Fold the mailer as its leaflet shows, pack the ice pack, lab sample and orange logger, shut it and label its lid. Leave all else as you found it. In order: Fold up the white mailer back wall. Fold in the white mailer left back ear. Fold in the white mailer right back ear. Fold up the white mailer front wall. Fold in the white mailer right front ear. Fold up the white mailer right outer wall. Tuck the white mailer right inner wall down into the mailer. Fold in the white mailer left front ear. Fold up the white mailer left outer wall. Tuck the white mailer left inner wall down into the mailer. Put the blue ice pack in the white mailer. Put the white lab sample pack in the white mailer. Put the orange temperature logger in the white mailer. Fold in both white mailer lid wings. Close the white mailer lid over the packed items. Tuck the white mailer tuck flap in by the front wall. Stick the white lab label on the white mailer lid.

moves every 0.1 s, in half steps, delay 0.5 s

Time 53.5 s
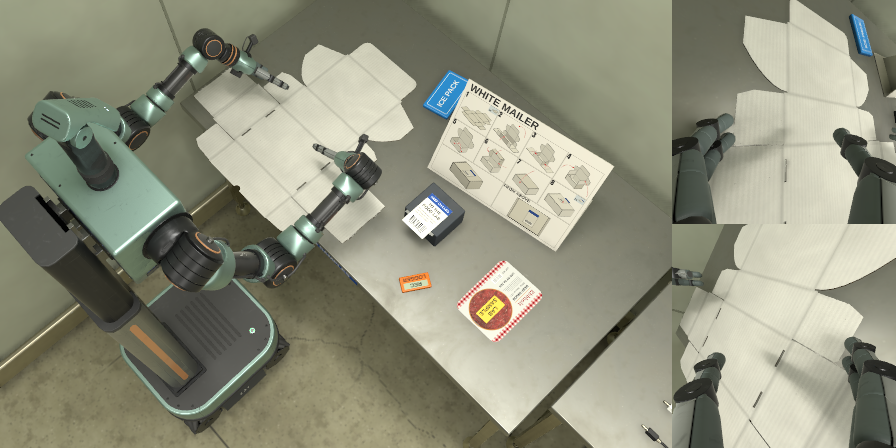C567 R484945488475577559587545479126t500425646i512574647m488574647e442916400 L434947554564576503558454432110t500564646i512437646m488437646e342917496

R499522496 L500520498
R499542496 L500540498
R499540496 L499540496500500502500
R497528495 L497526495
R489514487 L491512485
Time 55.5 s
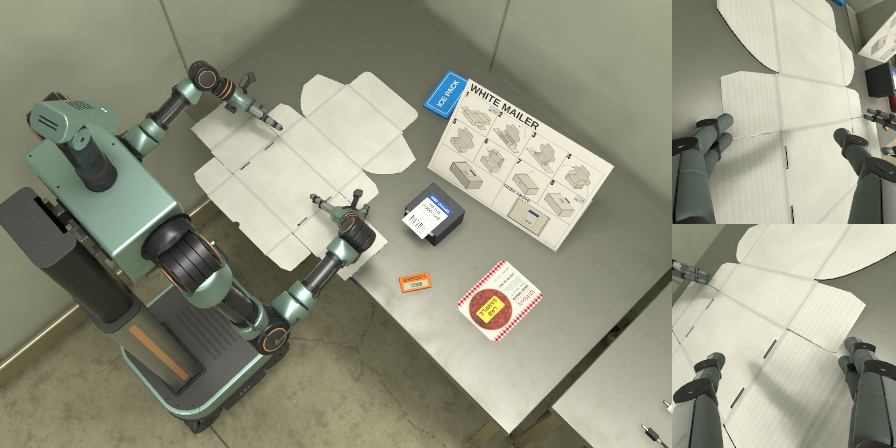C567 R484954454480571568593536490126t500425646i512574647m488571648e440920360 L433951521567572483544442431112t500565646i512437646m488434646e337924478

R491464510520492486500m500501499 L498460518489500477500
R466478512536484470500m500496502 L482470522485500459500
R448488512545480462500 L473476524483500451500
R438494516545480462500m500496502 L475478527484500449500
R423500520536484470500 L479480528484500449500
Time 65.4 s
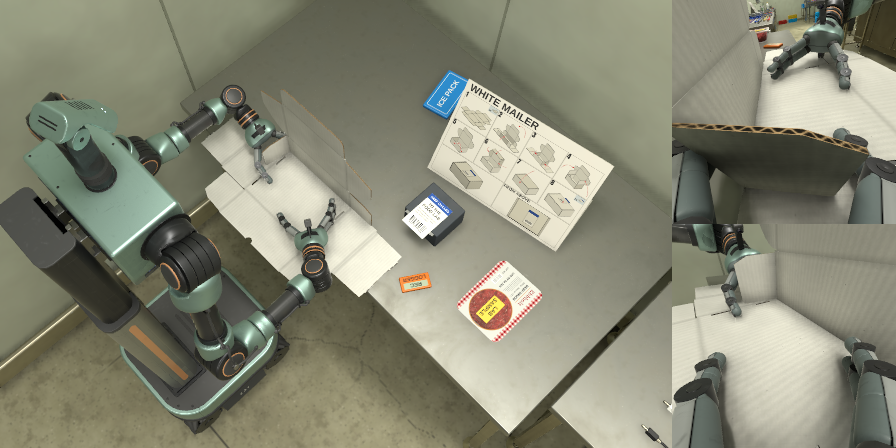C567 R460961455484536592598494519126t500426646i512574647m488573647e415921346 L444959490562541433423519440109t500564645i512438647m488437646e351922476

R556458440503492503500t500508499i500490499m500490499 Li500502501
R580472421507486506500t500507500i500489500m500489500
R594484414508484508500t500506500i500495500m500495500
R601488418508482508500t500506500i500495500m500496500 Lt500499500
R605490427508482508500t500502500i500496500m500497500
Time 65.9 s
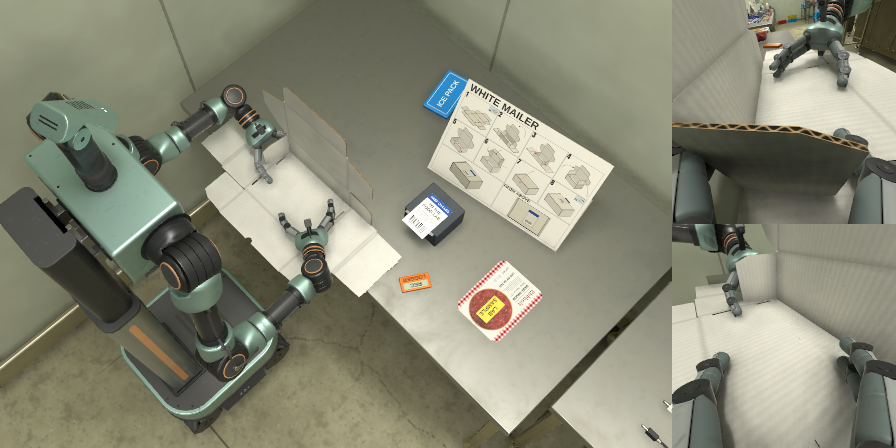C567 R461959454485537591598493519116t500433646i512566647m488565647e416920344 L445959490562542433422518440110t500564645i512437646m488437646e351922476

R599494459508486508500t500509501i500487500m500487500
R580502512t500502500i500499500m500499500 Lt500499501
R550508554t500504500i500498500m500498500
R517510572500498500500t500499499i500505500m500505500 Li500503501
R487508569
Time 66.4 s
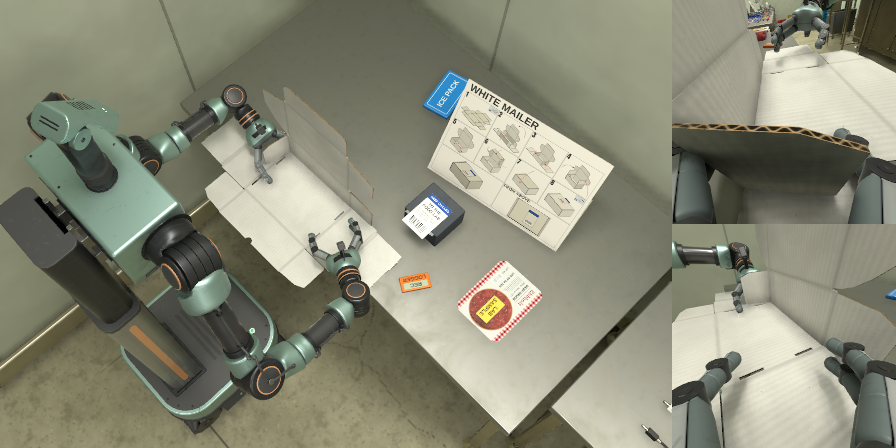C567 R481952434471532590595497531092t500444646i512554647m488553647e441908332 L445959490561542433422518440111t500565645i512436646m488437646e351922476

R462504554 Lt500498501
R450500520498498500500 Li500503501
R449500483500494500500
R450500463502488500500 Li500504502
R446500460504484501500
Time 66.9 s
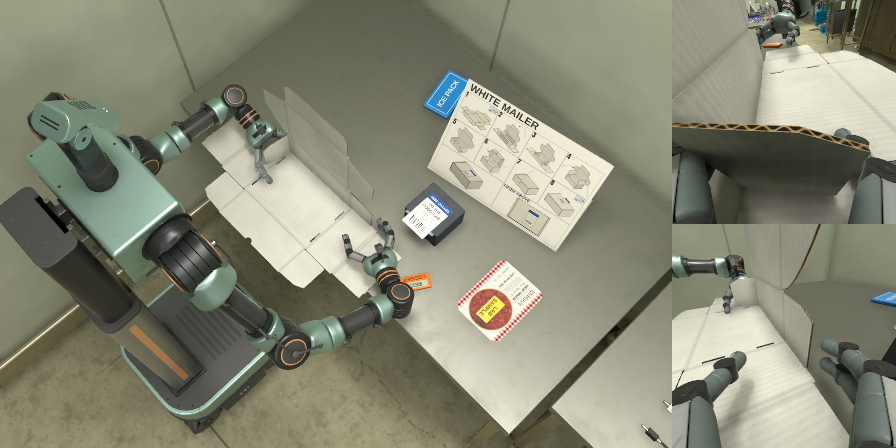C567 R499953437464527589593499538082t500449646i512548647m488548647e453911351 L445959490561542433422518440111t500565645i512436646m488437646e351922476

R441500471505480503500 Li500503501
R437500486505476503500
R438500507503476503500i500497500 Li500501500
R441500529503480503500i500496500 Lt500497500
R453500548503484503500i500495501 Li500499499
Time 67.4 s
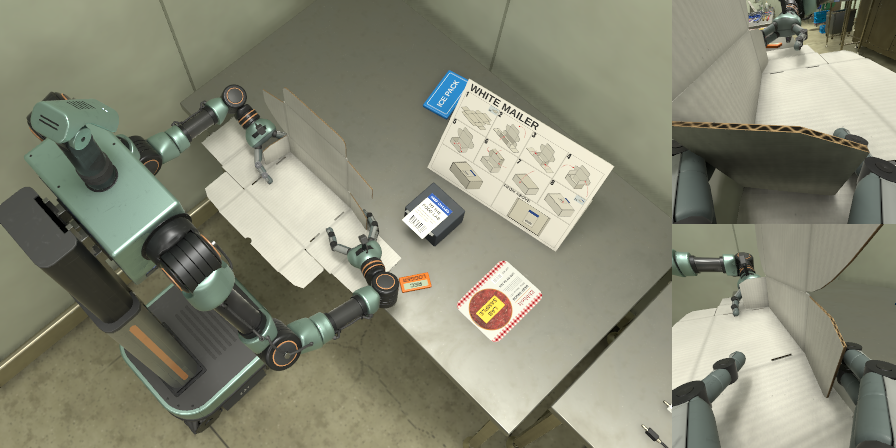C567 R487953440459527587591499542086t500448645i512552647m488552647e447914348 L445959490561542433422518440110t500564646i512437647m488437646e351922476

R470498561502486500500i500495501
R486498563500488500500 Lt500497501
R501498554500490500500
R507500539500492500500
R505498522i500502500 Li500501501
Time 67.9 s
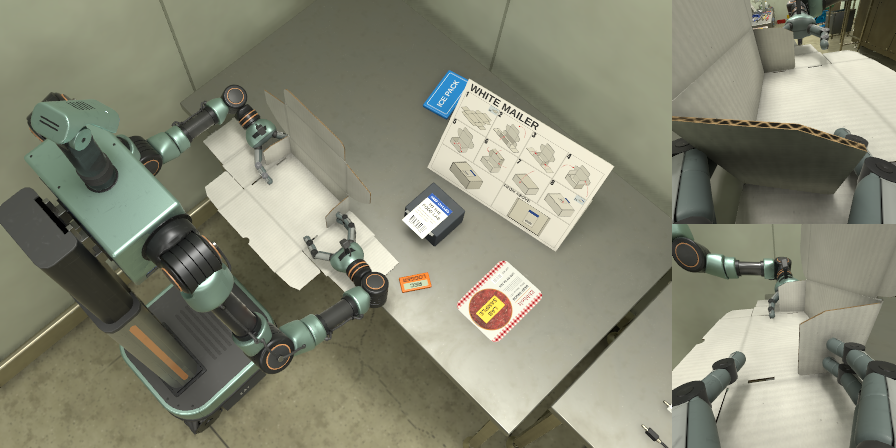C567 R471953439443522579581499559087t500448645i512553646m488551647e442916349 L445959490561542433422517440110t500565645i512439647m488437646e351922476

R499498487500502500500
R498500444500510498500 Lt500496501
R506500417499516498500m500502499 Lt500495502
R522498413497518497500m500501500 Li500503501
R509498424498512500500
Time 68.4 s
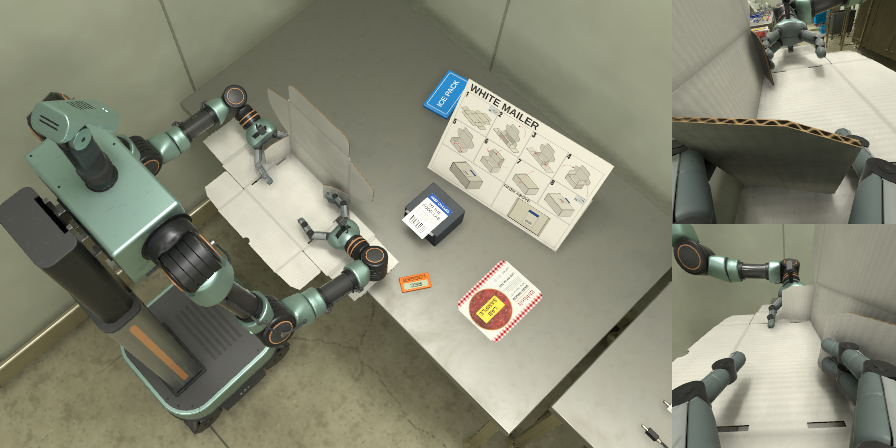C567 R468953453435520573574499567084t500448645i512549647m488550647e443920366 L445959490561542433422517440111t500565645i512437646m488437646e351922476

R464496439503504505500 Li500503501
R422494448505498505500 Li500503501
R402494453503498503500
R395498457503500503500 Lt500495501i500503501
R388504460505504505500
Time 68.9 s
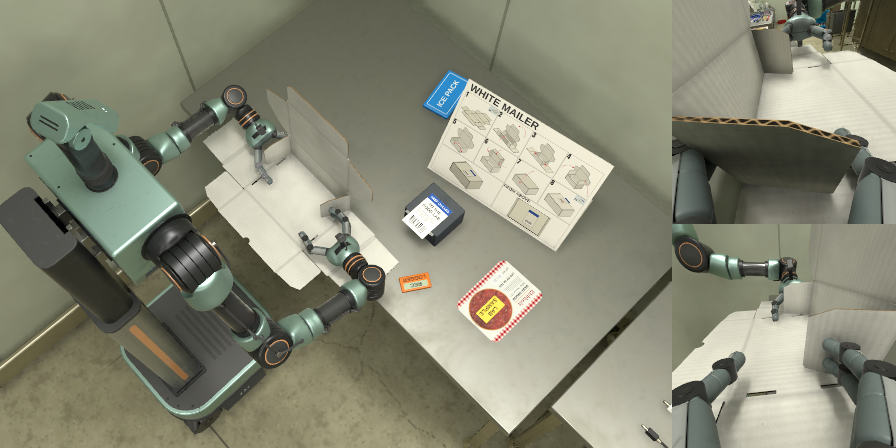C567 R470953439443523579581498559085t500448645i512550647m488551646e442916349 L444959490561542433422517440111t500564646i512436646m488437646e351922476

R383512465507508506500
R380516468509510504500
R377520471511514505500
R381522474511516507500
R408518481509514506500
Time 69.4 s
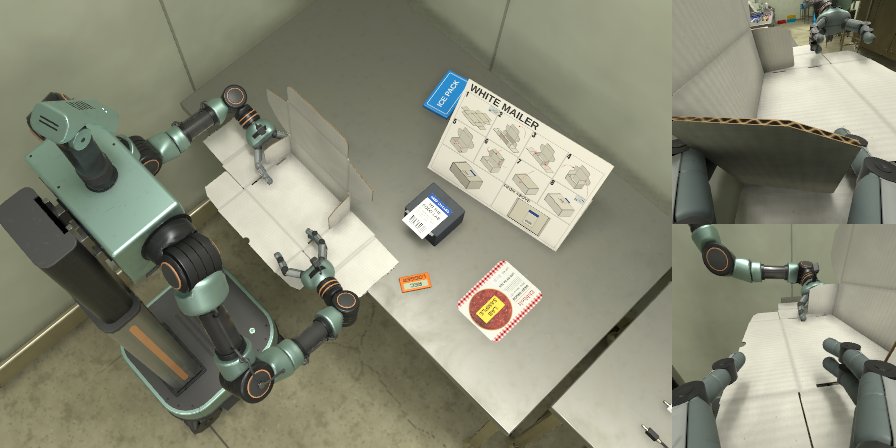C567 R450952425443519580582499558086t500448645i512550647m488551647e431909328 L444959490561542433422517440110t500564646i512437647m488437646e351922476

R457508491 Lt500495500
R492502500 Lt500496500
hold
R502500500
hold
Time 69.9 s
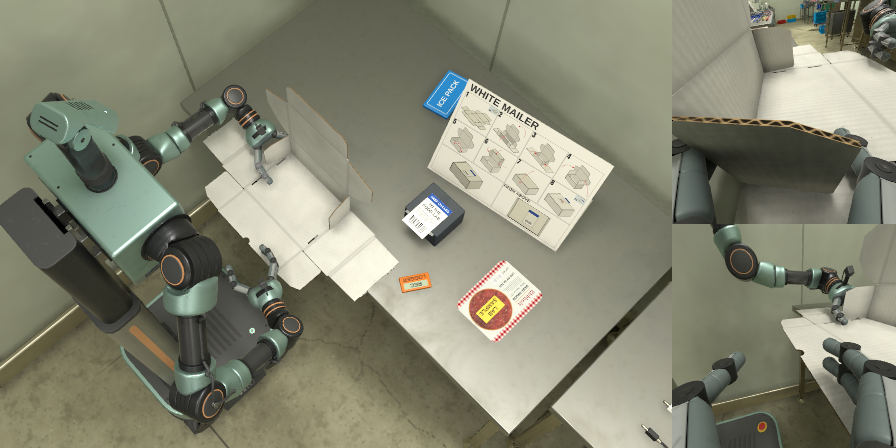C567 R418957416453509588588499548086t500448645i512550647m488551647e404903318 L444959490561542433422517440110t500564646i512437647m488437646e351922476

hold
R502502500 Li500503500
hold
Lt500496502
hold
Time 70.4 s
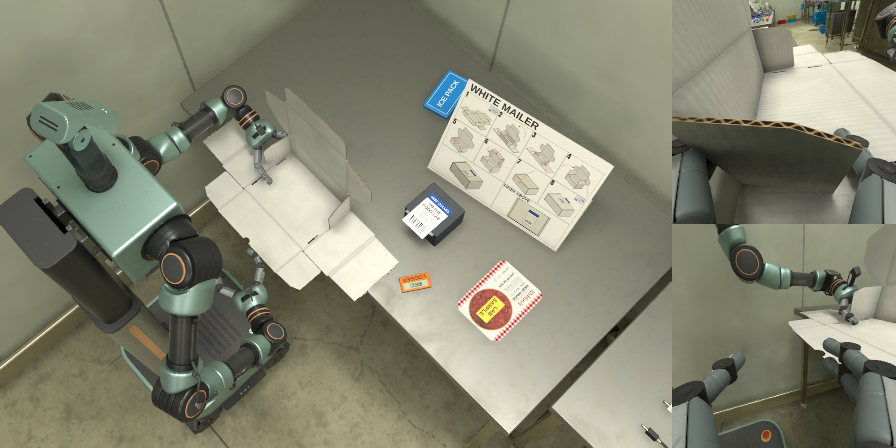C567 R412958415455507589589499545086t500448645i512550647m488551647e398903319 L444959490561542433422517440110t500564645i512437647m488437646e351922476

Li500501501
R500504502
R488532499503502503500 Li500500501
R477560500505502503500
R483564518502502500500
R499554537
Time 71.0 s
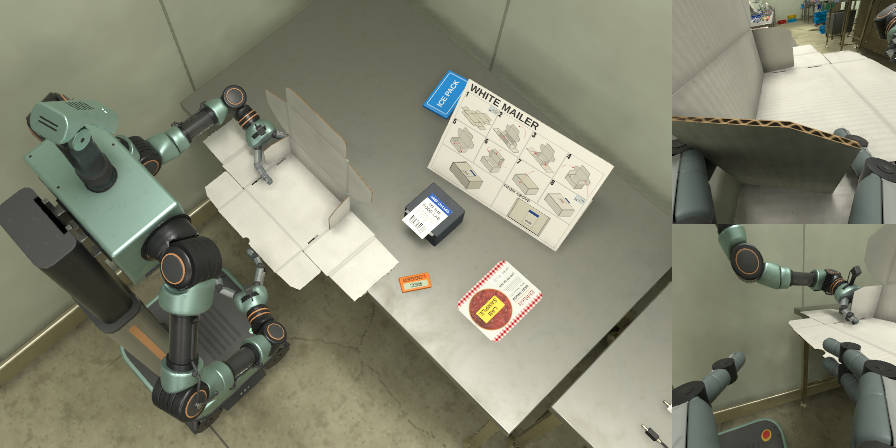C567 R413958415455507589589499545086t500448645i512550647m488551647e398903319 L444959490561542433422517440109t500564646i512439646m488437646e351922476

R519528548495500497500
R531498549493500496500
R526460535 Li500503500
R518430519496500499500i500501500
R516418512498500500500
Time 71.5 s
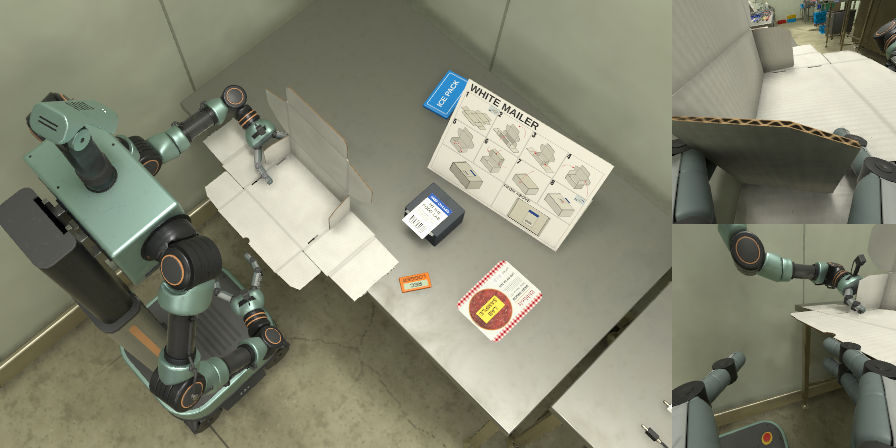C567 R409968417456504590590500544086t500448645i512550647m488551647e394909327 L444959490561542433422517440110t500564646i512436647m488437646e351922476

R518416519 Lt500497500
R528428530i500501499 Li500501501
R541438541
R551456550i500503499
R556470555 Lt500497501
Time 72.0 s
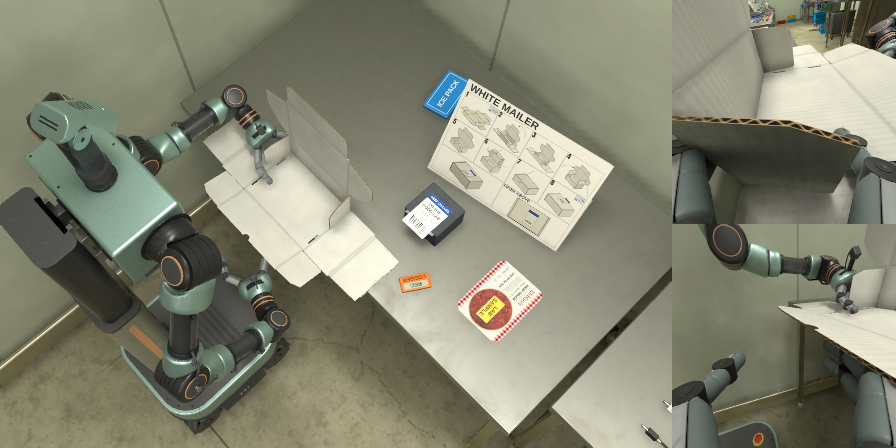C567 R415965427456509590590500544086t500448645i512550647m488551647e396912330 L444959490561542433422517440109t500564646i512438646m488437646e351922476

R556486555i500505500
R556502555i500505500
R549516549i500501500 Li500503501
R540524539i500499500m500505499 Lt500498501
R523518522
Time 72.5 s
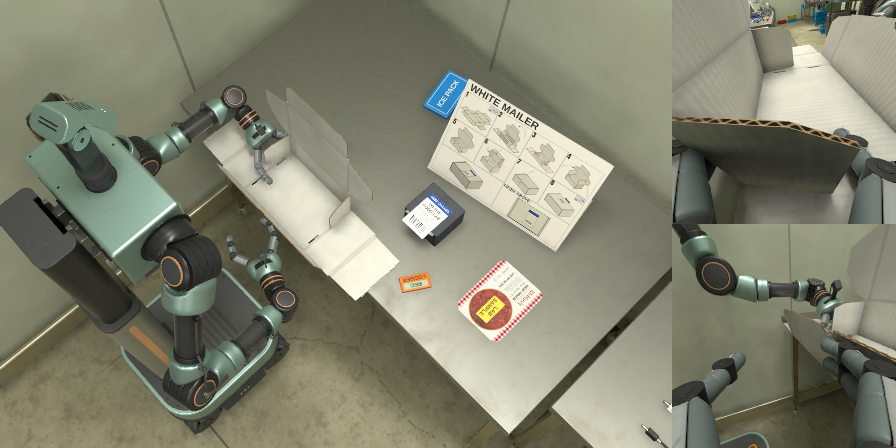C567 R424947435456509589590500544084t500448645i512548647m488551647e402911328 L444959490561542433422517440110t500564645i512436646m488437646e351922476

R503506503m500506499 Li500503501
R470492472m500507499
R444482443m500508499
R437492422
R445510414
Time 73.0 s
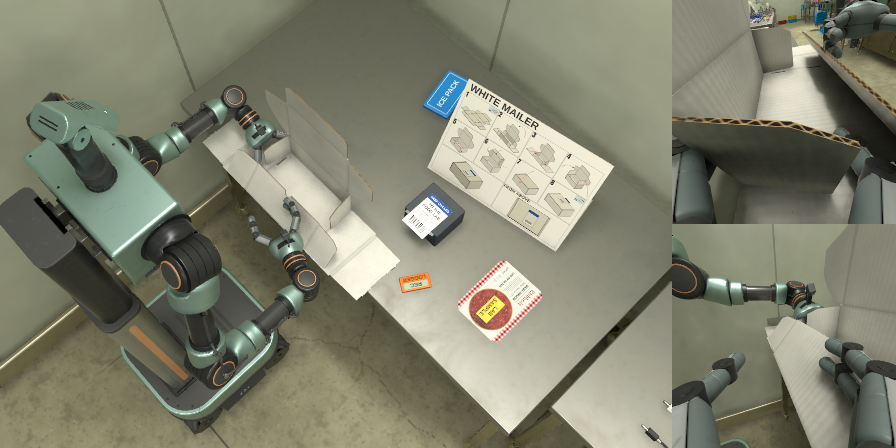C567 R437947448456508590590500544085t500448645i512552646m488547647e411920341 L444959490562541433422517439110t500564645i512437647m488437646e351922476

R463528408 Lt500498500
R486540408m500499500
R515546413504498493500m500497500 Lt500499500
R541546419508496484500
R559546430516494471500 Lt500499501
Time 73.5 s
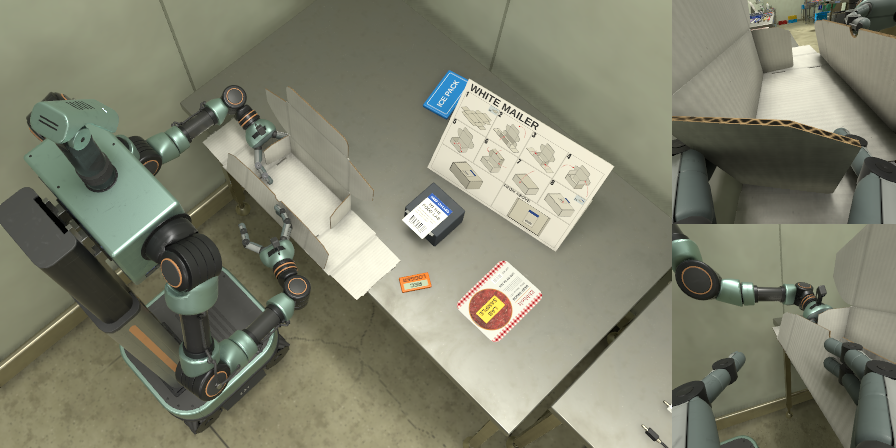C567 R429945439457509590590499544087t500448645i512552646m488553646e406913331 L445959490562541433422517439109t500564646i512437647m488437646e351922476

R569544439522492460500m500499501
R575538455523492456500 Li500503501
R574534467521494458500
R550522482514496470500
R520508493505498487500
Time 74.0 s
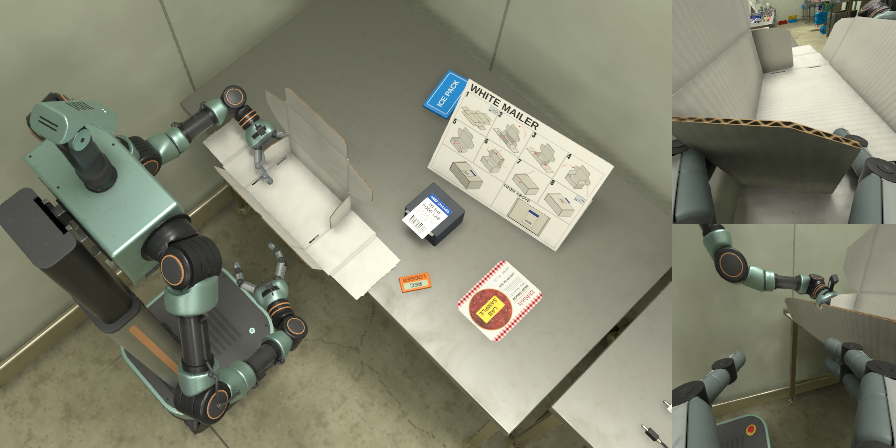C567 R428956416456509589589493545087t500448645i512552646m488552646e411903317 L445959490562541433422518439109t500564645i512437647m488437646e351922476

hold
R500500500 Lt500499500
hold
hold
hold
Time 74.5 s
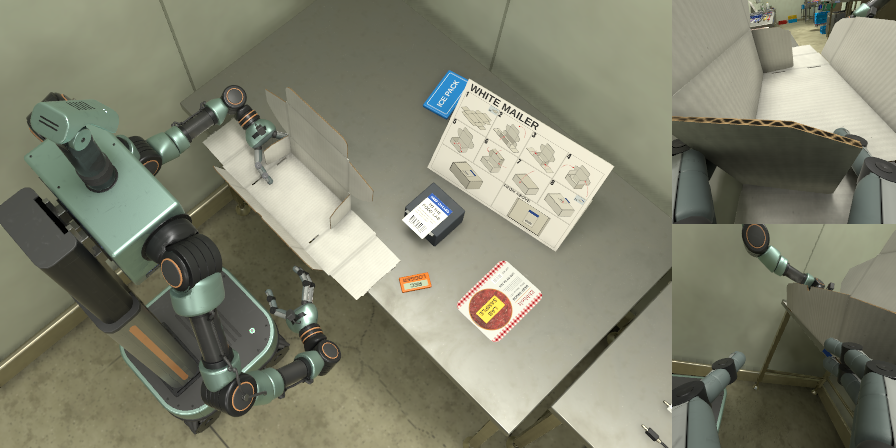C567 R446965404454508588577455545086t500448645i512552646m488552647e424906322 L445959490562541433422517439110t500564646i512437647m488437646e351922476

hold
R498498500 Li500502500
R498498501
hold
Li500501501
L497516497
hold
R508488500495500505500
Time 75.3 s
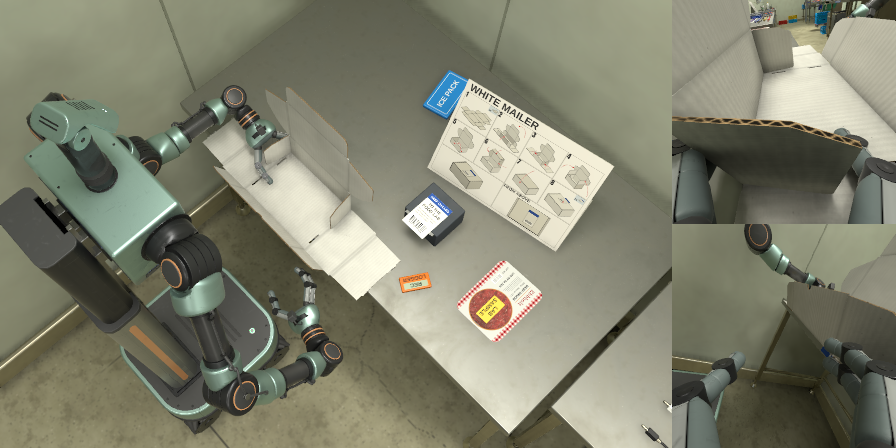C567 R447966403454509588577454545086t500448645i512552646m488551647e425906322 L445959490562541433422517439109t500564645i512438647m488437646e351922476

R525470498486502513500
R540462506484502515500
R546468524492498506500
R544474538496492499500 Li500503501
R540476545497490497500
R528478552497488497500
R512480559497486497500 Li500503501
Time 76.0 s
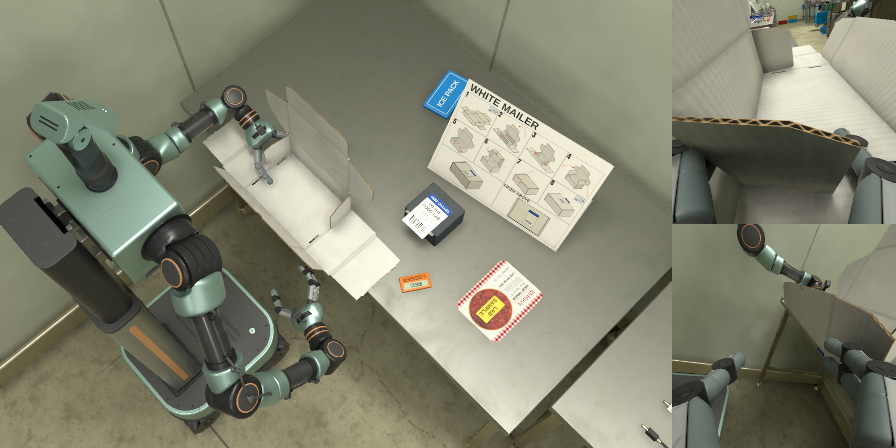C567 R450962404454512588579462547086t500448645i512552646m488551647e427903320 L445959490562541433422518439110t500564645i512436647m488437646e351922476

R497484561497488495500
R481488559499490496500
R467494551499494498500 Li500503501
R455500540i500503500
R446504528 Lt500499501
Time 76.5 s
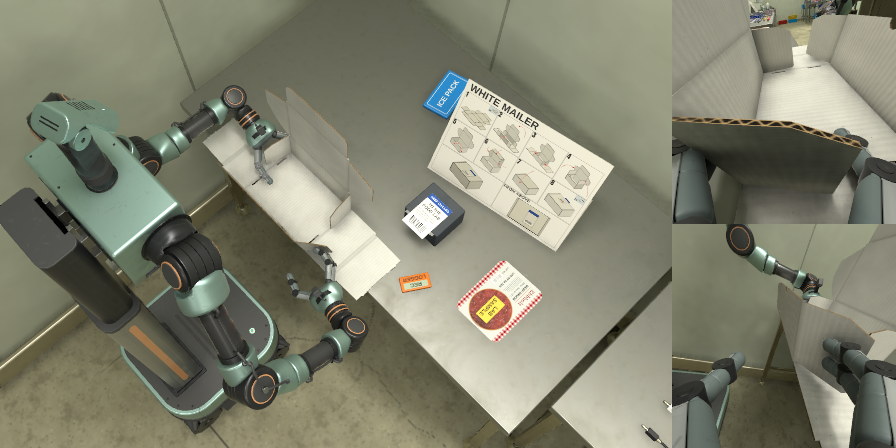C567 R460955415446516583575464555085t500448645i512550646m488551647e436905325 L445959490562541433422517439110t500564645i512436647m488437646e351922476

R445510513
R450514502
R456514493
R465510491i500499500
R479506495i500498500
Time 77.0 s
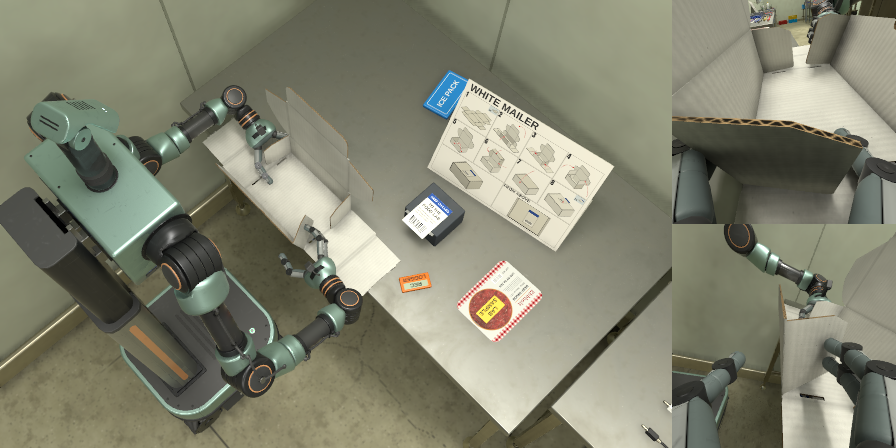C567 R453954428442518579571463560086t500448645i512552646m488551647e433912334 L445959490562541433423517439110t500564645i512437647m488437646e351922476

R511496499m500498499
R553482503 Li500503500
R576480492m500498500
R576488467502502500500
R560496443499506506500
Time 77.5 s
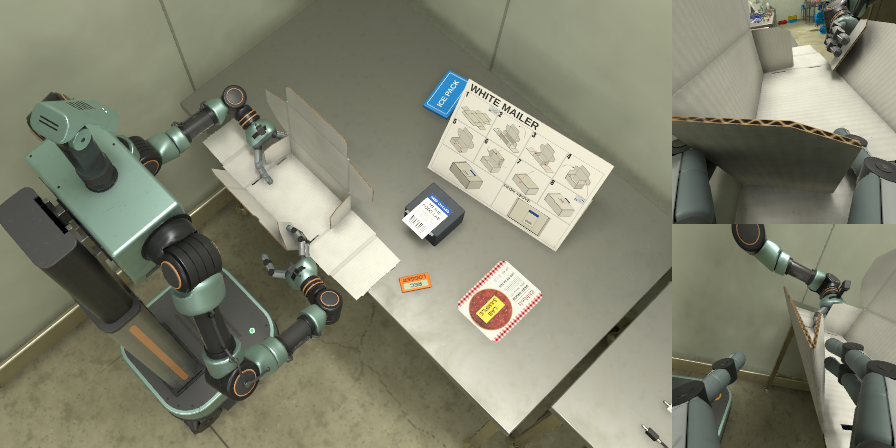C567 R442957428442518579571463560087t500448645i512552646m488552647e424914332 L445959490562541433422517439110t500564646i512437647m488437646e351922476

R535502424494510517500 Li500501501
R502508418486512532500m500501500
R473514419478512546500 Li500501501
R470530431480512547500
R489554454492510531500
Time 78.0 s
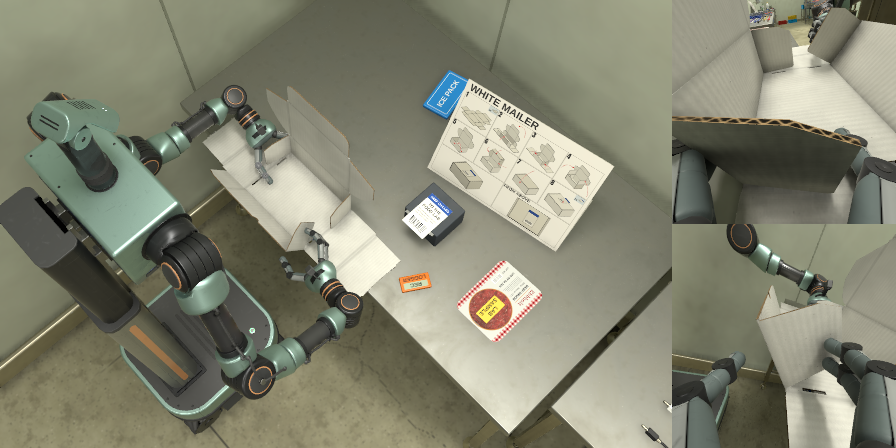C567 R457954424442517580572463559086t500448645i512551646m488551646e433911332 L445959490561541433422517439109t500564646i512439646m488437646e351922476

R504568476502508515500 Lt500500499
R512572493507508506500
R523560508504506501500
R536532521500504500500
R535512523 Lt500500501
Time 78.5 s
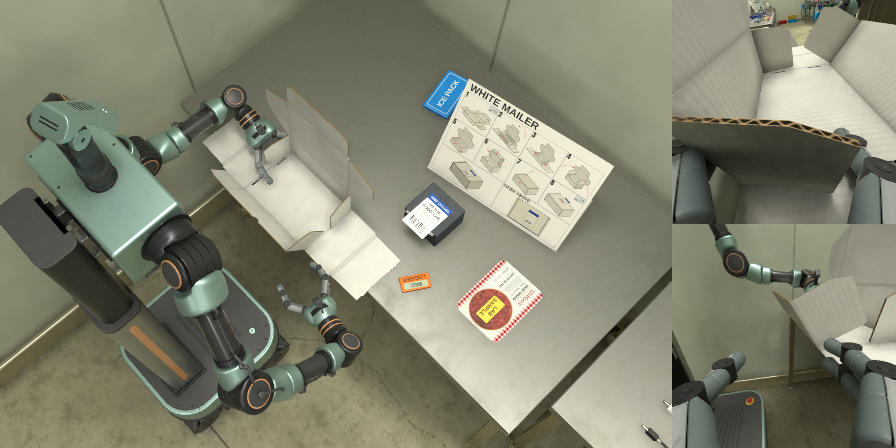C567 R455959403447510584584497554086t500448645i512551646m488551647e433903322 L445959490562541433422517439110t500564646i512437647m488437646e351922476

R523504516
hold
R502500500
hold
hold
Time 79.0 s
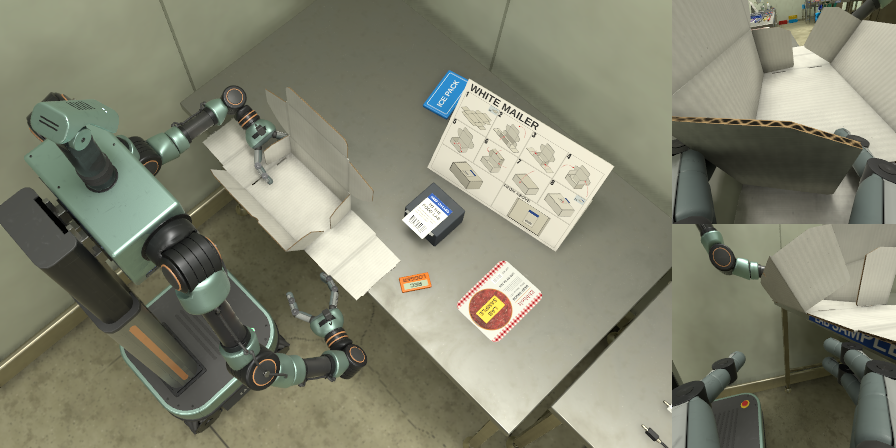C567 R462973404452504587588500548086t500448645i512551646m488551647e435914338 L445959490562541433423518439110t500564645i512437647m488437646e351922476

hold
R507486506
R515472514502502500500
R512456509504500499500
R504444501505498495500
R501436504509494488500
R497436512511492480500
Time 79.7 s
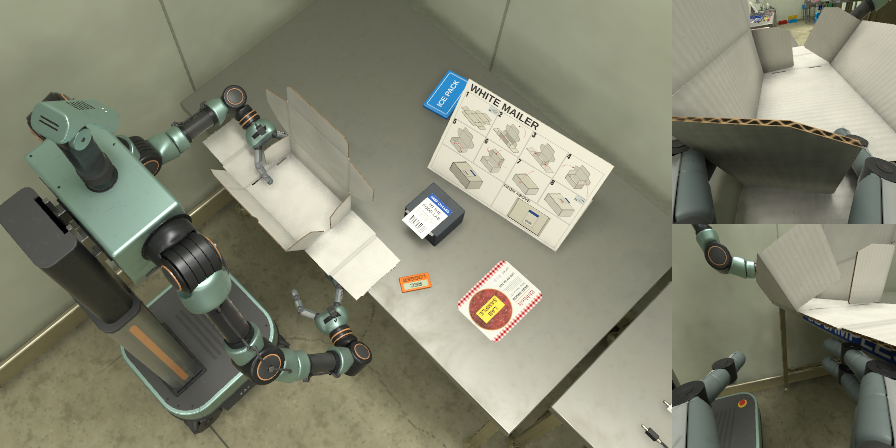C567 R464974406452505587587500548086t500448645i512551646m488551647e437915342 L445959490562541433422517439110t500564645i512437647m488437646e351922476

R490444524511500474500 Lt500499501
R478456532509512471500
R468466535508524475500i500501500
R466474537508530477500
R467482543508530475500
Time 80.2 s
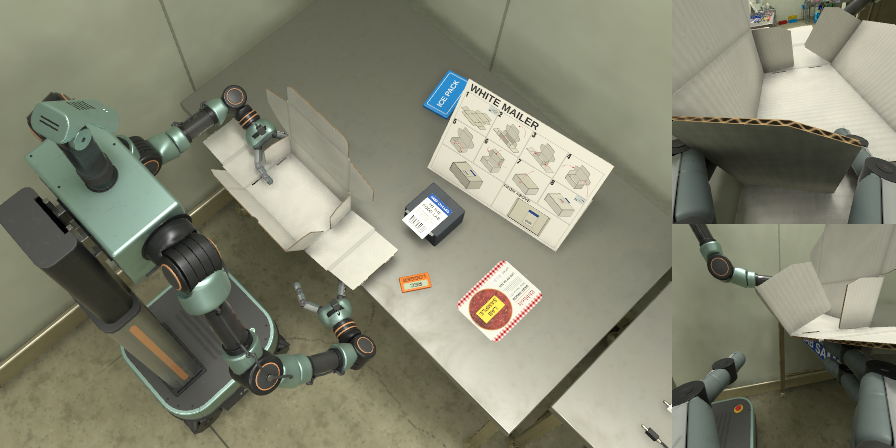C567 R466962407450504587586494550086t500448645i512550646m488551647e437911334 L445959490562541433422517439110t500564645i512437647m488437646e351922476

R468484548509524473500i500501501 Lt500499500
R477484542509512471500
R487484534511502466500
R496484524512500462500 Lt500499500
R501482513514502462500i500499500
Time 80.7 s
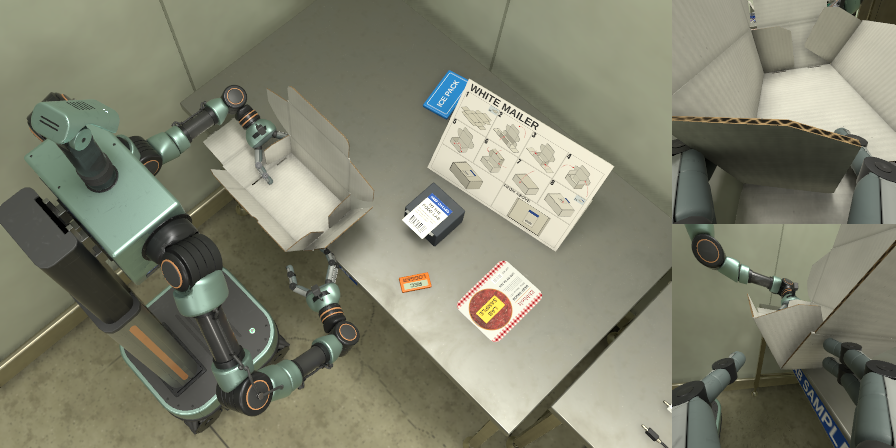C567 R461951416464508593588471537086t500448645i512551646m488551647e432902320 L445959490561542433422517440110t500564646i512437647m488437646e351922476

R504480509516502463500
R506478510514500460500i500498500
R507476512510494461500
R509476515503488464500i500498500
R506476518494482466500
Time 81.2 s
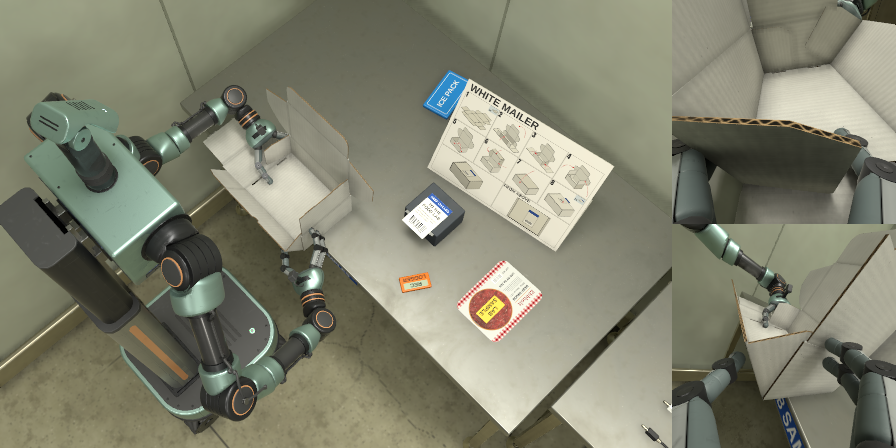C567 R457947426477507597579443523087t500448645i512553647m488551647e424903319 L445959490561542433422517440110t500564646i512437647m488437646e351922476

R501480519485480468500
R498484518478478472500i500498500
R491486518475476477500t500503501
R489490520469480482500t500504501
R491494520466484487500
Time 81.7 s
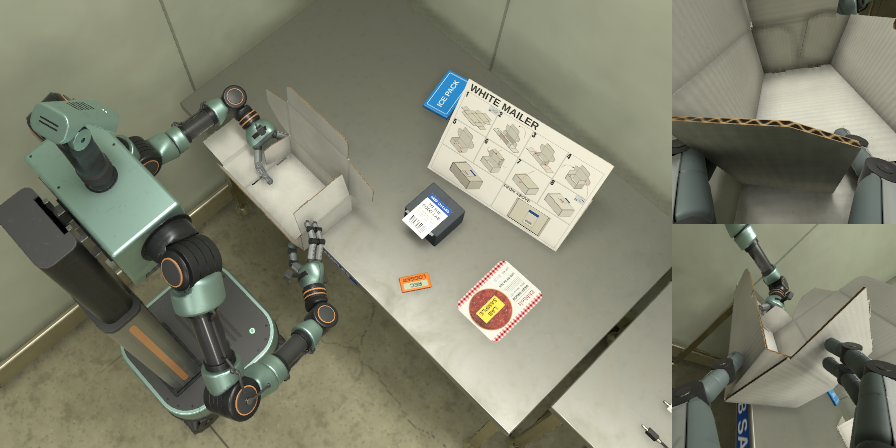C567 R459941429476506597553417518088t500446645i512552647m488551647e427902318 L445959490562542433422517439110t500564645i512437647m488437646e351922476

R495498521462486495500t500505500i500499500
R499502522460488502500t500505500
R501506519459494506500t500505500m500499500
R502510517459498506500i500501500
R501514513468498504500t500504500
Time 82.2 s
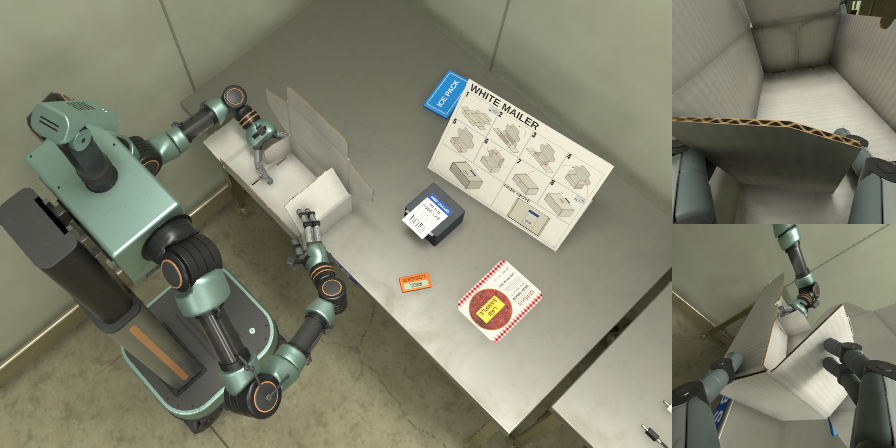C567 R457938433461532586526414543088t500445646i512551647m488551647e439897319 L445959490562542433422517439110t500564645i512437647m488437646e351922476

R500518508479496503500m500498501
R497520497498490493500
R493516488513484483500t500501500m500497501
R490512481509482473500
R493508480502482467500m500495500
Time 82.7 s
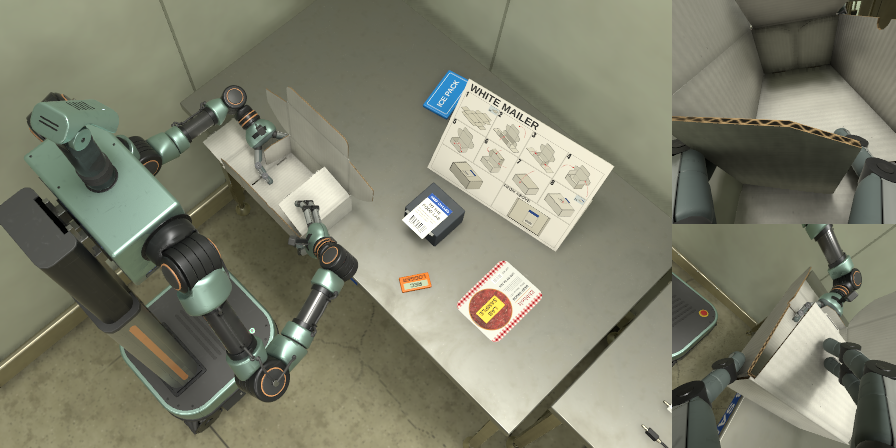C567 R457940437453558567522435572086t500448646i512550647m488552646e441907331 L445959490562541433422517439110t500564645i512437647m488437646e351922476

R496504484499480465500t500499500
R500502490499480463500m500494500
R505502495500480465500t500498500
R510504502498482468500m500495501
R521504522495488478500m500495501 Lt500498501
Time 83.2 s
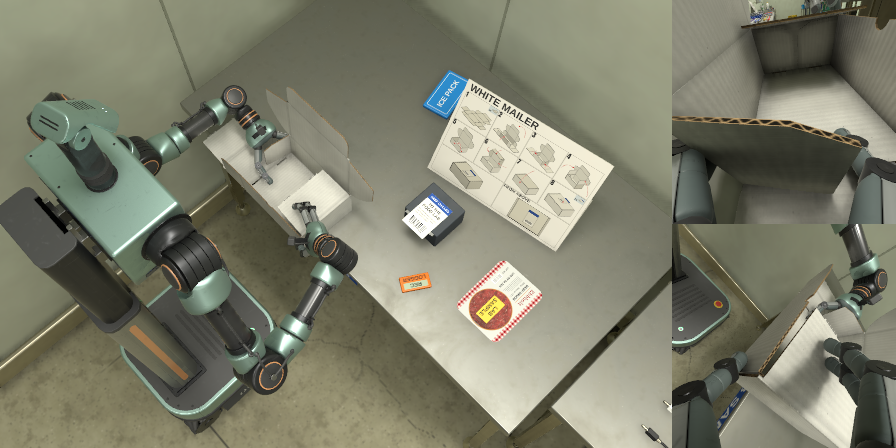C567 R456944436454565560507435575085t500450645i512551647m488554647e440910334 L445959490562541433422517439110t500564645i512437647m488437646e351922476

R530504536492494490500t500499500m500495501
R522504528493498496500
hold
Rm500497500 Lt500499501
hold
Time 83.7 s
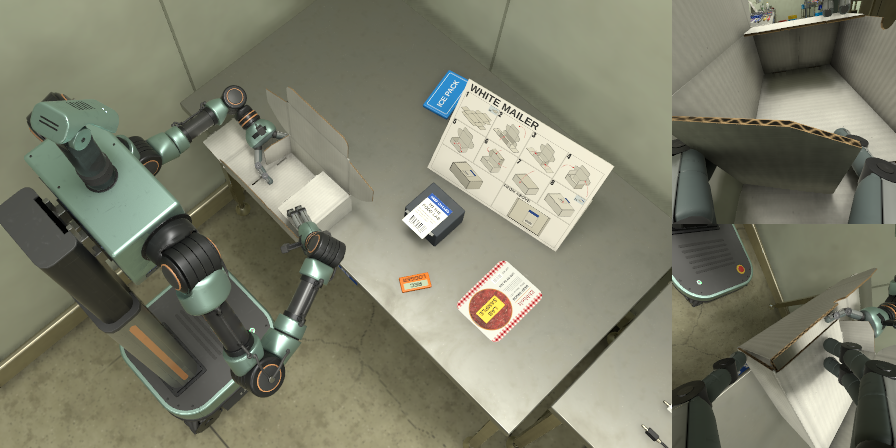C567 R458945433468578553472439574085t500449645i512551647m488552646e438911334 L445959490562541433422517439110t500564645i512437647m488437646e351922476

R500500500500500498500t500504500i500496500m500499500
R500500500507490489500t500512500i500488500m500500499 Lt500499500
R498500500514480479500i500488500m500501500
R499502498517474473500t500508500i500501500
R500504500517474473500t500499500i500498500m500495500
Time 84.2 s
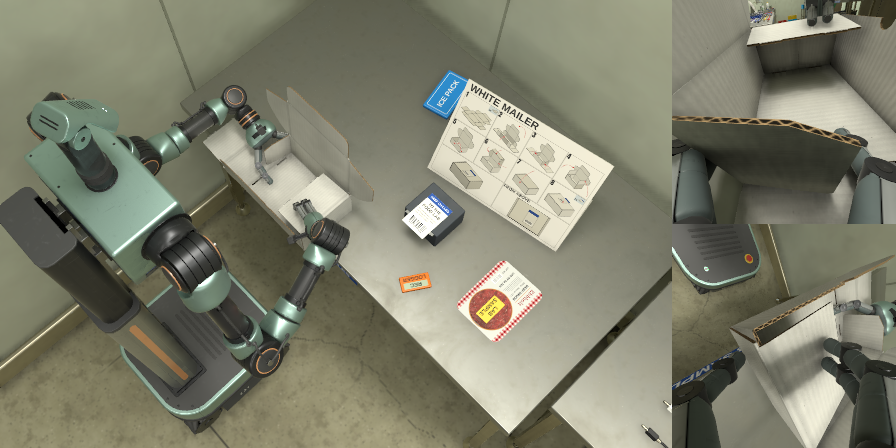C567 R462945438470582549467443575085t500448646i512551647m488550647e436917346 L445959490562541433422517439110t500564646i512437647m488437646e351922476

R501506502515474475500t500498500i500497500
R503510503512478476500t500501500i500491500m500491500
R508512508502488482500t500504500 Lt500499500
R513514514491498487500i500492500m500495500
R521514524481504487500t500504500i500491500m500496500
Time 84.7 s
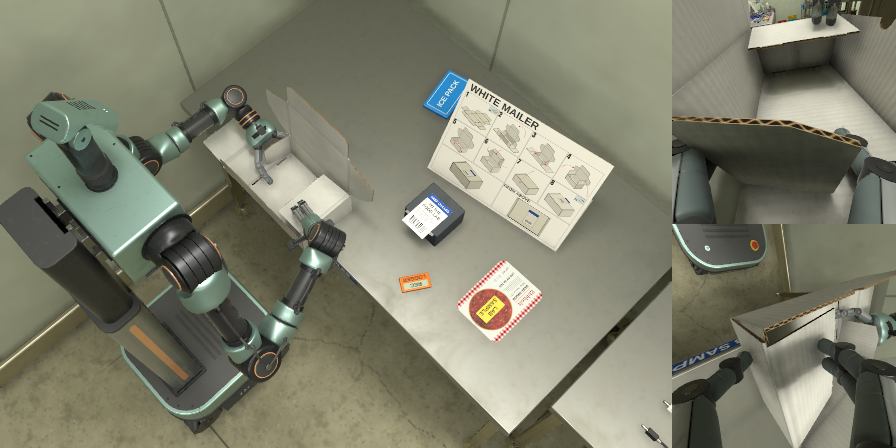C567 R462946438474581552451442565074t500457646i512545647m488551647e435916343 L445959490561541433422517439110t500564646i512437647m488437646e351922476

R528516530471508483500t500504500i500491500m500496500
R526516529471510483500t500504500i500491500m500496500
R522514526473508485500t500504499i500491499m500496499 Li500501500
R518516519475506485500t500505499i500492499m500496499
R513516516479506484500t500505499i500493500m500496500
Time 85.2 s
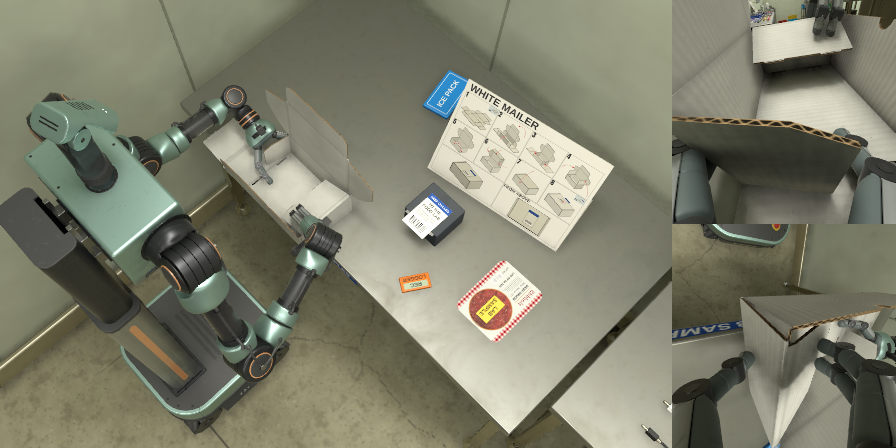C567 R464948440481583553432450553066t500459646i512543646m488541647e432919346 L445959490562542433422518439109t500564645i512437647m488437646e351922476

R506512508483504487500t500505500i500493500m500496500 Lt500500501
R503510503488502491500t500505500i500494500m500496500
R501508502492502492500t500507500i500493500m500495500
R500508502496502493500t500508499i500493500m500495500
Rt500509498i500492499m500494499 Li500502501
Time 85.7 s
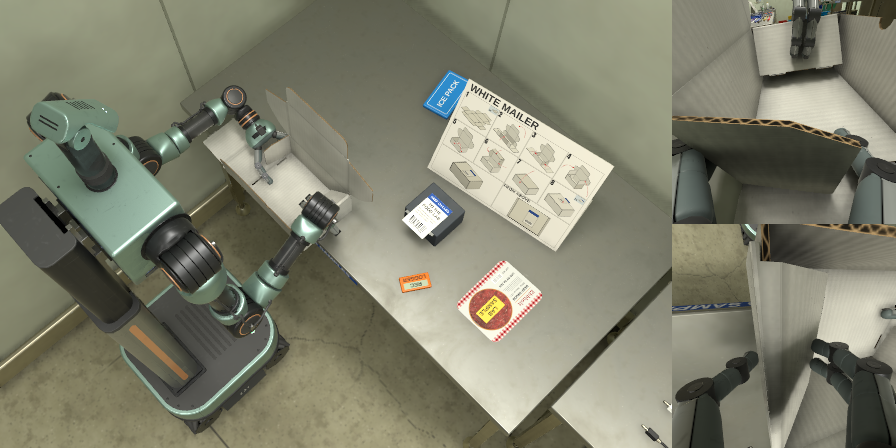C567 R471953447496595532430474567055t500464645i512536646m488536646e422926374 L445959490562541433422517439110t500564645i512437646m488437646e351922476

Rt500510498i500493499m500494499
Rt500508499i500496500m500497500
Rt500505500i500498500m500501501
Rt500503500i500499500m500503501
Rt500505499m500501500
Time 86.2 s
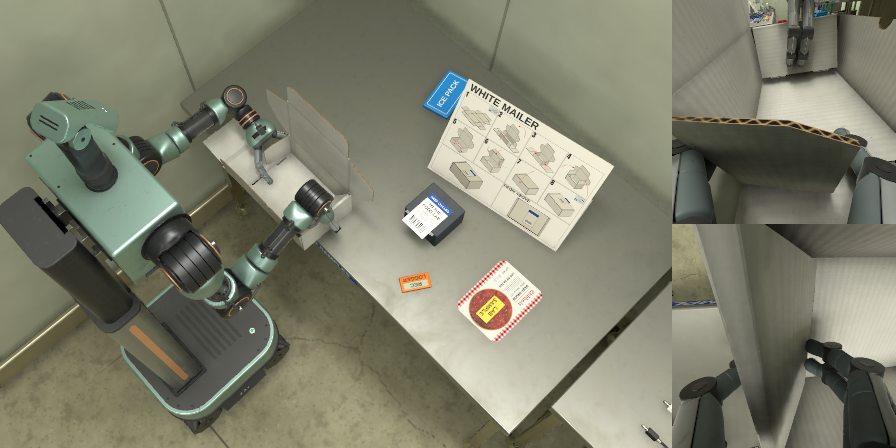C567 R472955448505597522431488571045t500468645i512530646m488529646e414926384 L445959490561541433422517440110t500564646i512437646m488437646e351922476

R498506501t500514496i500493498m500495498 Lt500500499
R500510500t500517496i500491498m500492498
R500512498501500502500t500518495i500489497m500492498
R500510500503500505500t500516496i500490498m500493499
R498508500505498505500t500515496 Lt500500501
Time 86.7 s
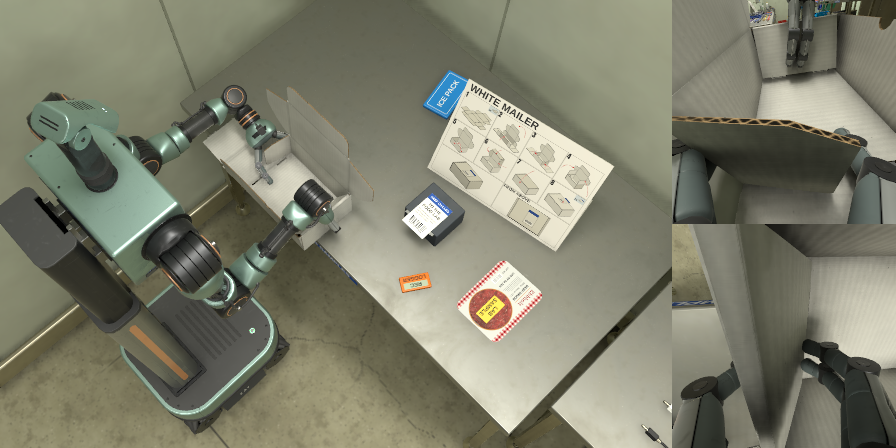C567 R472956447506598521431489571041t500469645i512527646m488527646e414926385 L445959490561541433422517440110t500564646i512437647m488437646e351922476

R498506500505498505500m500496499
R499504498507498506500t500516496i500491498m500493498 Lt500499501
R501504496507498506500t500516496i500489498m500491498
R501504496505500505500t500516495i500488497m500490497
R501504496505500505500t500517495i500486496m500488497
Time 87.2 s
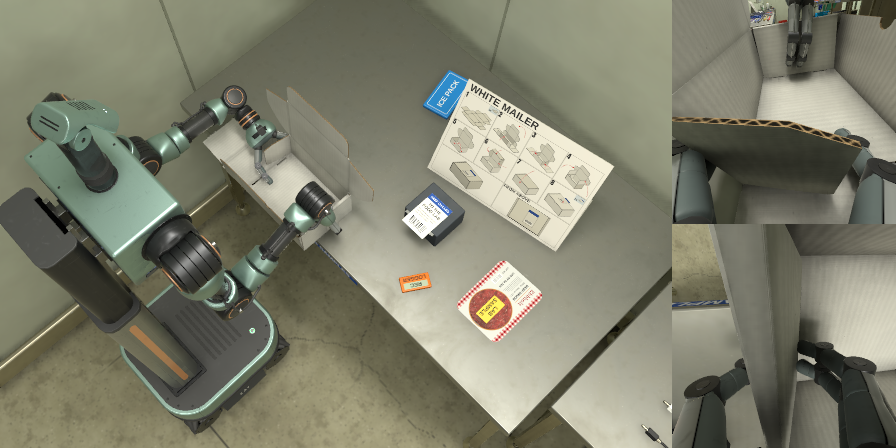C567 R473957447506597521431488571028t500475643i512520645m488520644e415926383 L445959490562541433422518439110t500565645i512437647m488437646e351922476

R503506495505498505500t500517494i500484494m500486495
R504506493505498505500t500517494i500483494m500485495
R506506493505500505500t500517494i500481494m500483494
R506504493505500505500
R506504491505498505500
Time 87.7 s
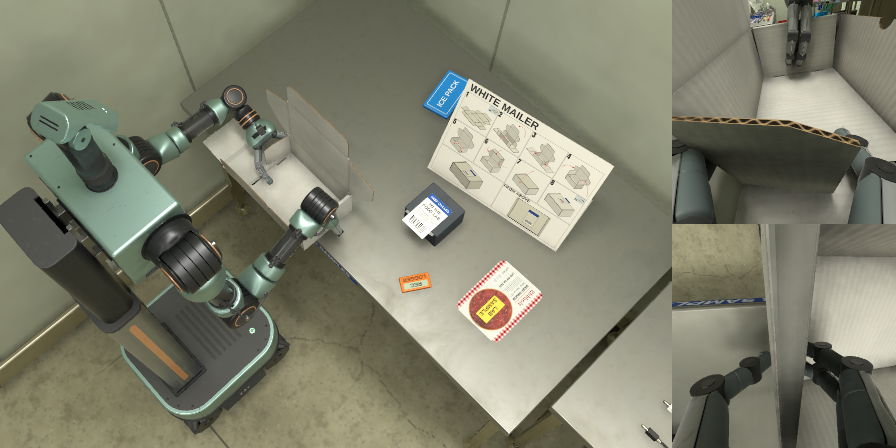C567 R474957446502597525431483570023t500480643i512520646m488519645e420926378 L445959490562541433422517439110t500564645i512437647m488437646e351922476

R506506491
R506504493501500502500
R504504493t500511495i500483493m500484493
hold
hold
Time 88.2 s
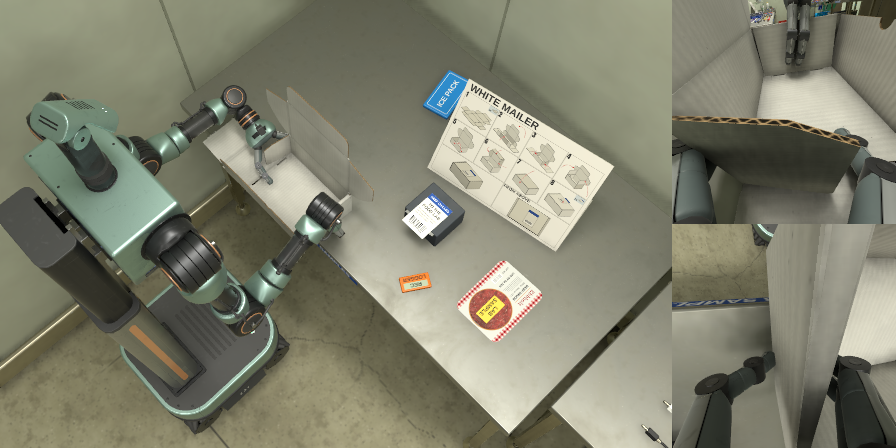C567 R475957445498596530431477568016t500485643i512518646m488517645e424926373 L445959490562541433422517439110t500564646i512437647m488437646e351922476

hold
Rt500510496i500485494
Li500503501
hold
hold
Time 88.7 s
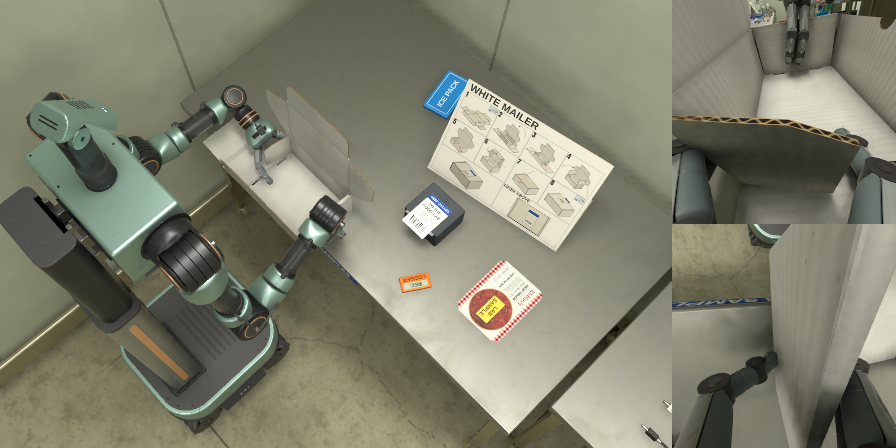C567 R475957444496595531431475567013t500487642i512517645m488516644e426925370 L445959490562541433422517439110t500564646i512437647m488437646e351922476

hold
R500504498497500497500t500508497i500487495m500487495
R495502503495502495500t500504499i500494498m500494498
R493502504493502494500t500499500i500501500m500501500
R492504506495502495500t500499499i500503500m500503500 Li500502501
R489504510495502495500t500499499i500504500m500504500
